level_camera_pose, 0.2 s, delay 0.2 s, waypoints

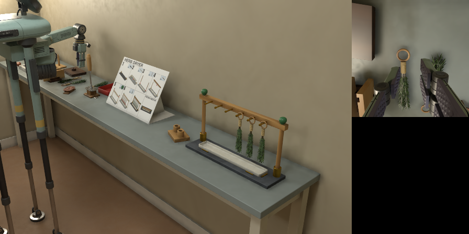R -671 777 2735, -7 100 -4, 73 3 -69, 30. Base. Camera 892, 0 40 92, 100 -1 0
R332694934493600496573503431030 B500500500

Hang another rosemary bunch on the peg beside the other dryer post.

R328697939488599488573500432030
